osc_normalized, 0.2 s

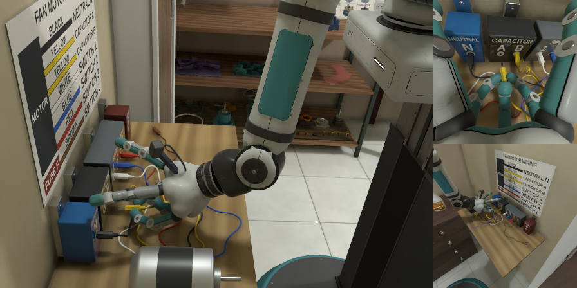R 598 274 54, 81 -18 -55, -53 -64 -56, 84, tips 0 -119 127, 112 -36 129, 7 7 145, 12 -17 93, -13 -5 145. Base. Camera 492 847 556, -4 -85 -53, -100 1 7

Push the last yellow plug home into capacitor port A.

[0.013, 0.002, 0.001, -0.008, -0.023, -0.007, 0.13, 0.000, 0.000, 0.000, 0.000, 0.000, 0.000, 0.000, 0.000, 0.000, 0.000, 0.000, 0.000, 0.000, 0.000, 0.000, 0.000, 0.000, 0.000]
